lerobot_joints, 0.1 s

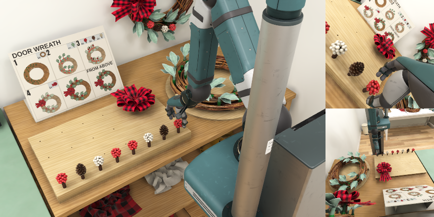R joints 4 34 140 -32 -10, 465 -18 63, 1 -11 -99, 100 7 0, 52, tips 15 13 124, 24 80 125, 7 80 125. Torso joints 717. Base. Camera -347 540 940, 66 -40 -64, -54 -84 -3
{"j1.pos": 3.8, "j2.pos": 34.2, "j3.pos": 140.4, "j4.pos": -31.9, "j5.pos": -10.1, "grip.pos": 54, "thumb_x.pos": 15.1, "thumb_y.pos": 13.1, "thumb_z.pos": 124.2, "index_x.pos": 23.5, "index_y.pos": 80.4, "index_z.pos": 125.4, "middle_x.pos": 6.6, "middle_y.pos": 80.3, "middle_z.pos": 125.4, "t1.pos": 716.6, "forward.pos": 0.0, "left.pos": 0.0, "turn_left.pos": 0.0}

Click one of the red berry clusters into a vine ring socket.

{"j1.pos": 3.9, "j2.pos": 35.5, "j3.pos": 140.2, "j4.pos": -33.2, "j5.pos": -10.2, "grip.pos": 55, "thumb_x.pos": 15.2, "thumb_y.pos": 12.9, "thumb_z.pos": 124.9, "index_x.pos": 23.6, "index_y.pos": 80.6, "index_z.pos": 125.9, "middle_x.pos": 6.6, "middle_y.pos": 80.4, "middle_z.pos": 125.5, "t1.pos": 716.6, "forward.pos": 0.0, "left.pos": 0.0, "turn_left.pos": 0.0}
